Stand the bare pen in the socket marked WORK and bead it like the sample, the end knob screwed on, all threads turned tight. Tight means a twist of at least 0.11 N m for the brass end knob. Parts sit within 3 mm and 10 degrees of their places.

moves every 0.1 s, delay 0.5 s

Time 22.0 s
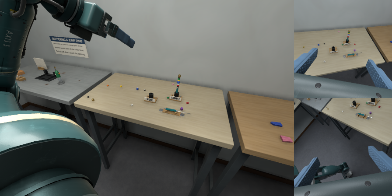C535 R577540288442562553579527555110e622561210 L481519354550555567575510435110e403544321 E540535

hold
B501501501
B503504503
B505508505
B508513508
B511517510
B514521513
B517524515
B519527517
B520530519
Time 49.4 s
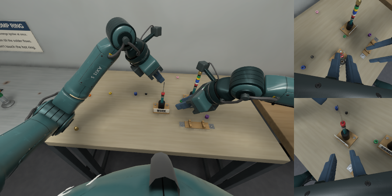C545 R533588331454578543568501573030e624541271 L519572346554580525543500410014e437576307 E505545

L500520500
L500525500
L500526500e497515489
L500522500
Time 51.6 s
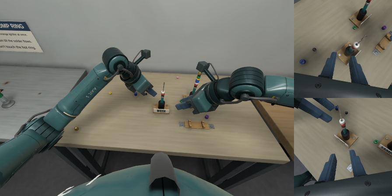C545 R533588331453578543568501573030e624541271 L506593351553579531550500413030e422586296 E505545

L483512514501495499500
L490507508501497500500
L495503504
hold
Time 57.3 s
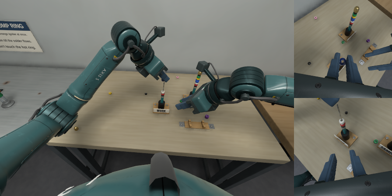C545 R533588331454578543568501573030e624541271 L522573347558577528543500410015e437578306 E505545

L500519500
L500512500500500500515
L500506500
L500502500
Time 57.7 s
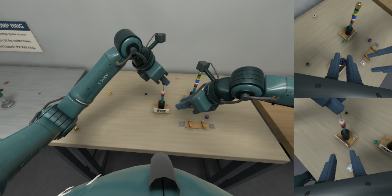C545 R533588331453578543568501573030e624541271 L522579348558577527543500410015e435581304 E505545

hold
hold
hold
L496498498
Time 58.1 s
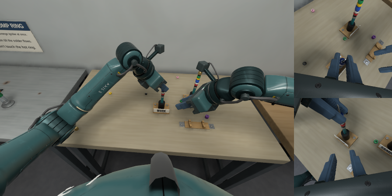C545 R533588331454578543568501573030e624541271 L522586348558577527543500410022e434584302 E505545

L490497495
L479496493500499500500
L469497494500498500500e478504491
L461504503500494501500e473506486
L456513513500491501500e471506484
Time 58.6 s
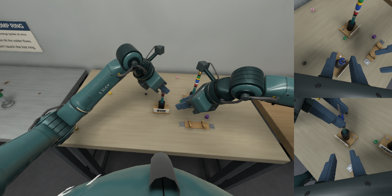C545 R533588331453578543568501573030e624541271 L522585347558577528543500410030e433584302 E505545

L453518519500489500500e470506482
L453520520500489500500
L453519521500489500500
L453518521500489501500
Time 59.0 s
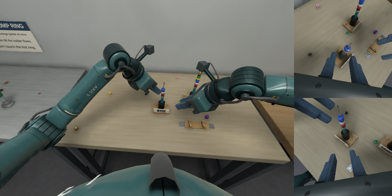C545 R533588331453578543568501573030e624541271 L510585346556577530547500412030e425585298 E505545

L452518520500488501500
L452519520500488500500
L453519520500488500500
L454518519500489501500e487501486
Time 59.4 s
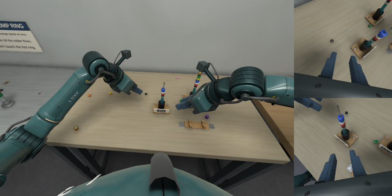C545 R533588331453578543568501573030e624541271 L490593355551577539561500420030e412587290 E505545

L459516517500490501500
L466513514501492500500
L476509510501494500500
L485505506500496500500
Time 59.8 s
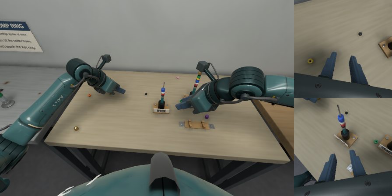C545 R533588331453578543568501573030e624541271 L470601364543577546574500432030e403587283 E505545

L493502503
L498501501
hold
hold
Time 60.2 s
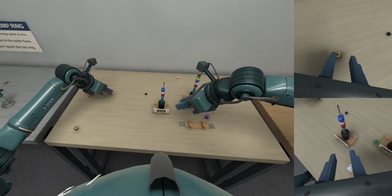C545 R533588331454578543568501573030e624541271 L455607370537577552581500441030e399587279 E505545

hold
hold
L501500500
hold
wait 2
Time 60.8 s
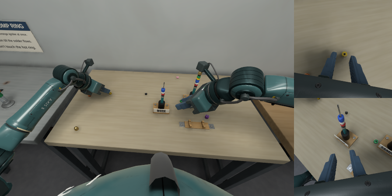C545 R533588331454578543568501573030e624541271 L453608371536577552582500443030e399587279 E505545

L503504503
L506510506
L508514507
L509514508
L507511507
L504507505
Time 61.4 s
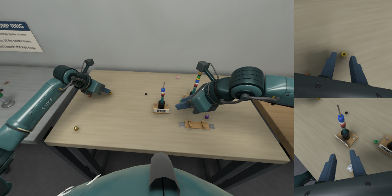C545 R533588331454578543568501573030e624541271 L454608372536577552582500443030e400587280 E505545

L501504502
hold
hold
L500500500500500500480
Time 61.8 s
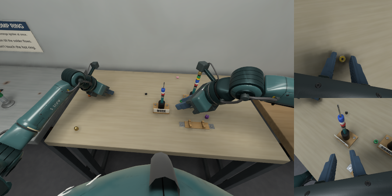C545 R533588331454578543568501573030e624541271 L458614375536577552582500443030e403589281 E505545

hold
hold
hold
hold
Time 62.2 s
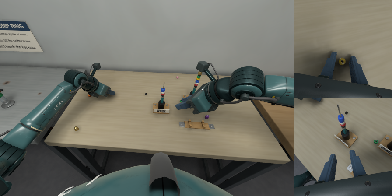C545 R533588331454578543568501573030e624541271 L458615375536577552582500443030e404589282 E505545

hold
L500500500500500500495
hold
hold
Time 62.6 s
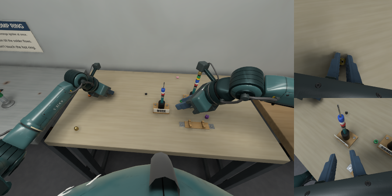C545 R533588331454578543568501573030e624541271 L458615375536577552582500443014e404589282 E505545

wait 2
L499495499
L499488497
L503479494500501500500
L511473490500503500500
L525471485500507500500
L537472481500510500500
L543473479499511500500
L543473479499511500500e517498516
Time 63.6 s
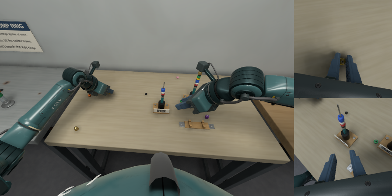C545 R533588331454578543568501573030e624541271 L458610374536577552582500442014e403588282 E505545

L544474479500512500500e520498517
L544473479500512500500
L543473479500511500500
L543473479500511499500
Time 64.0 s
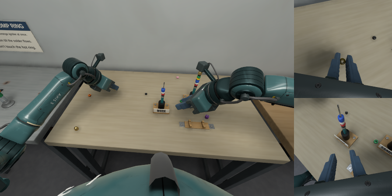C545 R533588331454578543568501573030e624541271 L472598366542577547574500433014e405586286 E505545

L543474479499511499500
L542474480499511500500
L538476482500510500500
L531480484500508500500
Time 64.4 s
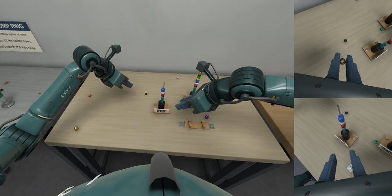C545 R533588331454578543568501573030e624541271 L490586357549578539562501421014e414584294 E505545

L521486489500506499500
L513492494500504499500e513498504
L506497497
L502499499
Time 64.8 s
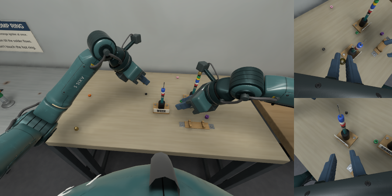C545 R533588331454578543568501573030e624541271 L507575348555578531548501412014e425579302 E505545

hold
hold
L505501502
L510502504
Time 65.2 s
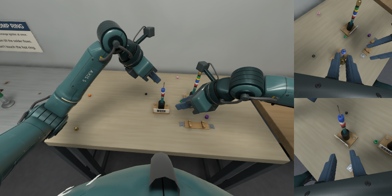C545 R533589331454578543568501573030e624541271 L513571344557577527543500410014e430578305 E505545

L516502507
L520502509
L516505507
L508507503
L502509501
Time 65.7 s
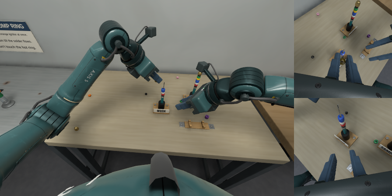C545 R533589331454578543568501573030e624541271 L516572345557577527543500410014e432578305 E505545

L501510500
L500515500
L499518500
L499517500
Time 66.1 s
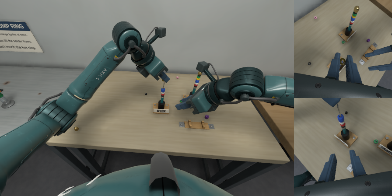C545 R533589331454578543568501573030e624541271 L522573348557577527543500410014e436577306 E505545

L500512500500500501516
L500506500
L500502500500500500500
hold
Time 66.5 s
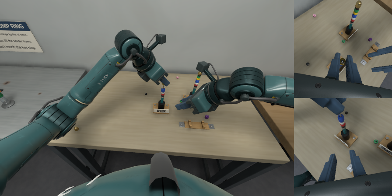C545 R533589331453578543568501573030e624541271 L522579348557577527543500410014e435580304 E505545

hold
hold
R500499503499499498500 L497498498
R501498507499498496500 L491497496
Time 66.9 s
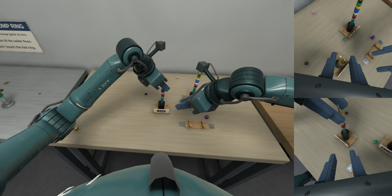C545 R533589331454578543568501573030e624541271 L522583348557578527543501410030e434581303 E505545

R502497514498495494500 L481497493
R502495520496492491500e486487519 L472498493500499500500e479506491
R503493526495490488500e481485524 L466508502500495500500
R504492529495489486500e477485526 L463521513500492499500
R504493530494489486500 L462527520500492499500
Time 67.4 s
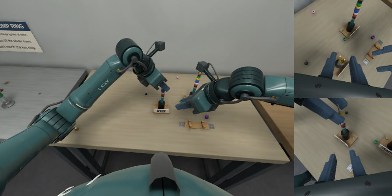C545 R533588332455579542568500574030e623540273 L521582347557577528543501410030e433581303 E505545

R504492531494488486500 L462528521500492500500
R504491531495488486500 L467524518500492500500
R505491530495488486500 L473520514500493500500
R506494529495488486500 L481514510500495500500
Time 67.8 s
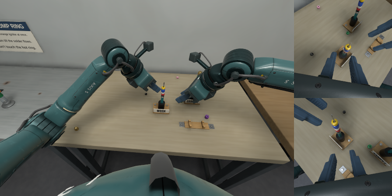C545 R534586341462587532558496581030e615535282 L509584347556577530547501412030e423585298 E505545

R506497528495488486500 L488509507
R507506522494489486500 L495504503500499500500
R508518514495489486500
R509534504495489486500
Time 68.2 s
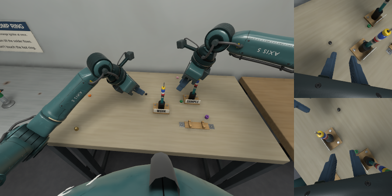C545 R536582354476595518542493591030e601530294 L494595355553577537557500418030e414588291 E505545

R509545496496490487500
R509546491497491490500
R507540490497493492500
R505528493498496495500
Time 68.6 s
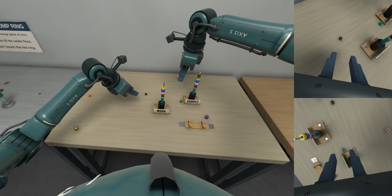C545 R538583364494600506524495597030e586529301 L490599358551577538560500420030e412588289 E505545

R503517496499497497500
R502507498
R500502499 L500500500
hold
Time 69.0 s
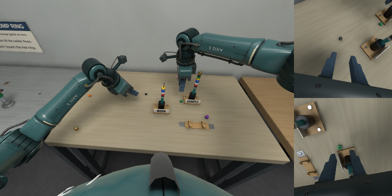C545 R542601362511599501509498600030e581537303 L490598358551577538560500420030e412588289 E505545

hold
hold
R500504500
R501509500
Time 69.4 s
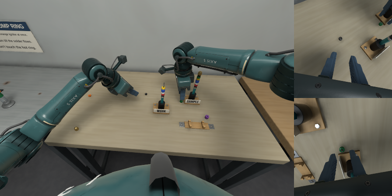C545 R543608361515599500505500600030e581539303 L490598358551577538560500420030e412588290 E505545

R501514499
R501515499
R501513499
R501511499
R501508500
R501506500
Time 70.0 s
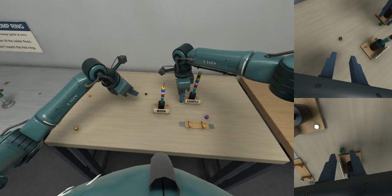C545 R543610361515599500505500600030e581540303 L490598358551577538560500420030e412588290 E505545

hold
hold
R500501500500500500479
hold
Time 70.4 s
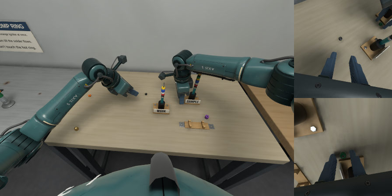C545 R544616360515599499505500600030e581543303 L490598358551577538560500420030e412588290 E505545

hold
hold
hold
hold
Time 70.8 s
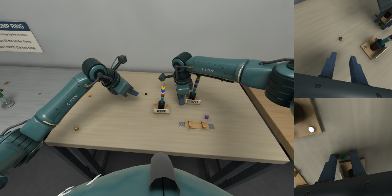C545 R544616360515599500505500600030e581543303 L490598358551577538560500420030e412588290 E505545

R500496501500500499495
R500490501
R497478499500502500500
R494469497500505501500
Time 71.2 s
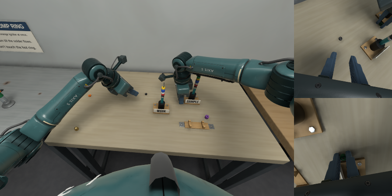C545 R544616360515599500505500600014e581543303 L490598358551577538560500420030e412588290 E505545

R488461494500510500500
R483457491500514500500
R479454489500517500500e492475501 L502503503
R479454489500518500500e489474501 L506506506
R479454489499518500500 L512511512
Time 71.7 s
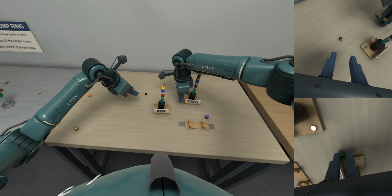C545 R543610360515599499507500600014e581539303 L490598358551577538560500420030e412588289 E505545

R479455489499518500500 L516515518501501500500
R479463489500518500500 L518518520
R480473489500517500500 L517517519500501500500
R482487490500515500500 L514513514500501500500
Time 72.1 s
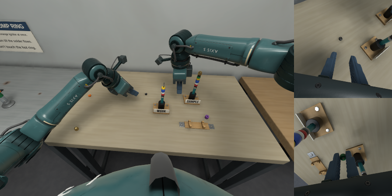C545 R536591356514599496528499596014e578529304 L491599359551577538560500420030e413588290 E505545

R485499492500513500500 L509508509
R490504494500509500500
R494503496500505500500 L500501501
L500500500
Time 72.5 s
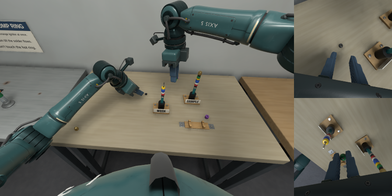C545 R527574351513599493553500585014e573521303 L498605366552576538559500419030e421589294 E505545

R499501500
hold
hold
R497501501 L503504503
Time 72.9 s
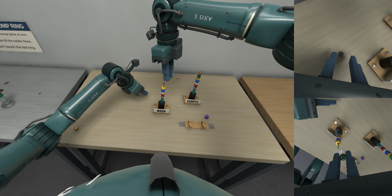C545 R521573348511599490566500575014e571521304 L501608369552576538558500419030e424589295 E505545

R493503502 L505508506
R493505502 L507511508
R496507502 L507512508
R498507501 L506510506
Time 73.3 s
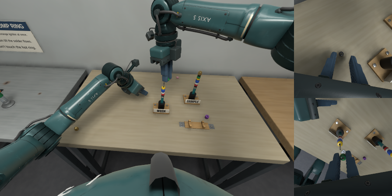C545 R521573348511599490566500575014e571521304 L501608369552576538558500419030e424589295 E505545

R499508500 L505507504500500500479
R499511500
R500513500
R500512500
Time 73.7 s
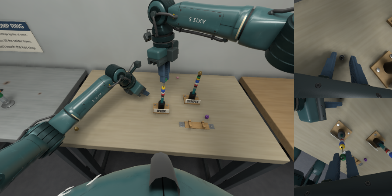C545 R518575349511599490566500575014e568522304 L504612372552576538558500419030e427589296 E505545

R500510500500501500516
R500506500 L500500500500500500496
R500502500500500500500 L500500500500500500496
hold
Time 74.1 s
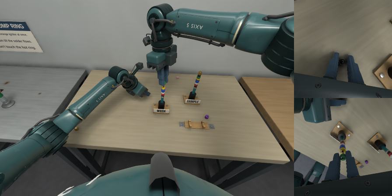C545 R518580349511599490566500575014e568524305 L505614373552576538558500419012e428589296 E505545

hold
hold
R499495501
R499488501
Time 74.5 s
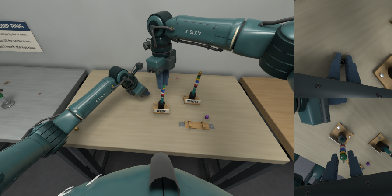C545 R518582349511599490567500574030e568526305 L505614373552576538558500419012e428589296 E505545

R499477501501500501500 L499496499
R503470501503501502500 L498489498
R515478498507503506500 L498478495e497497502
R526490493511504510500 L499469492500501500500e496495503
R533497490512504512500 L504461486500503500500e496493505
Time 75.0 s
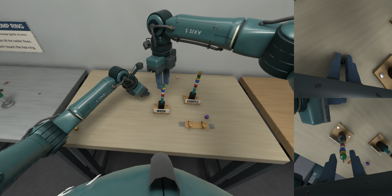C545 R518580349511599490567500574030e568525305 L505614373552576538558500419012e428589296 E505545

R533498488513504512500 L509457479500504500500
R533499488513505512500 L511456476500505500500
R533498489513505512500e555506465 L512456475499505500500
R533498489513504512500e551509461 L513458472499506500500
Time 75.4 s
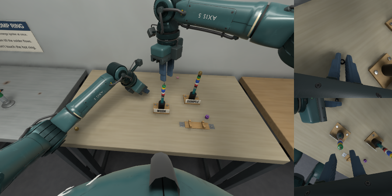C545 R523571348503600500569498572030e581520301 L504606371553576538558500419012e427587297 E505545

R533498489513504512500e547511457 L515462469500506500500
R534498488512504512500 L514470469500506500500
R533497489512504512500 L513477472499506500500
R529497490511504511500 L509485480499504500500
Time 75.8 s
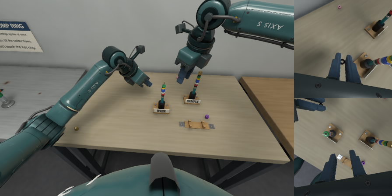C545 R538570343486597520575497566030e606522288 L508587361555576534552501415012e427583301 E505545

R525497492510504509500 L506491488500503500500
R518498495507503506500 L503497495
R511499497504501504500 L501499499
R505500499
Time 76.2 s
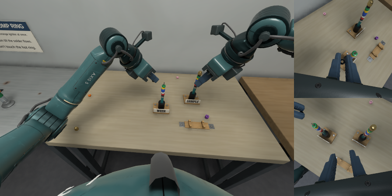C545 R552569338471587539579498561030e625528269 L513574348557577529545500411012e429579304 E505545

hold
hold
hold
hold
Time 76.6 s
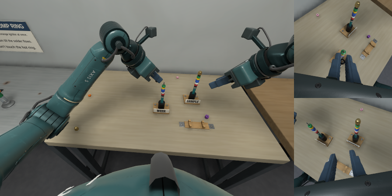C545 R560568335465579550581500558030e632532255 L515571345558577528542501409012e430578305 E505545

hold
L499500500
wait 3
L505501502
L510501504
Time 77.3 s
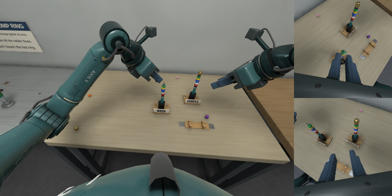C545 R560568335464579550581500558030e632532254 L515571345558577528542501409012e430578305 E505545

L515501505
L518502506
L514505505
L507507503
L501509501
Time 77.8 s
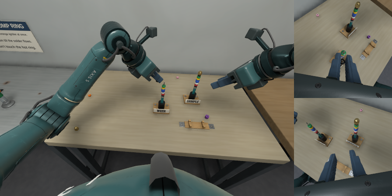C545 R560568335464579550581500558030e632532254 L517572346558577527542500409012e432578305 E505545

L500510500
L500510500
L500509500500500500518
hold
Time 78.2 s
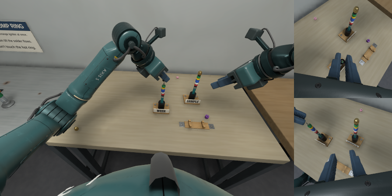C545 R560568335464579550581500558030e632532254 L522573348558577528542500409012e436577306 E505545

L500502500
L500500500
hold
hold
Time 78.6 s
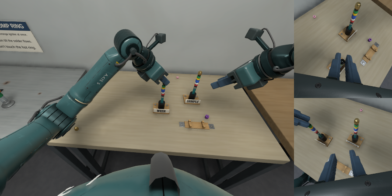C545 R560568335464579550581500558030e632532254 L522577348558577528542500409017e435579305 E505545

L495498498e499503498
L490497495
L480496491499499500500
L471496488498497501500
L463504487496492503500
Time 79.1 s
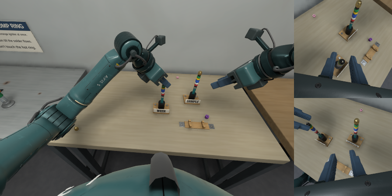C545 R560568335464579550581500558030e632532254 L522578348558577528542500409030e435579305 E505545

L459512487493488505500
L457516488491486506500
L457517489491485506500
L456517489491485506500e469497487
